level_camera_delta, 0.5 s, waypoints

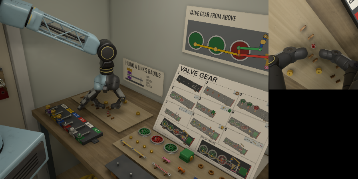R -116 573 981, 0 100 -1, -100 0 4, 24, tips 0 -25 158, 30 124 157, 0 23 159, -30 124 157. Base. Camera 612, 1 44 90, 100 -1 0

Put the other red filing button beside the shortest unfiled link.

R499508499501500500494t500504500i500499501m500497500r500500500 B500500500
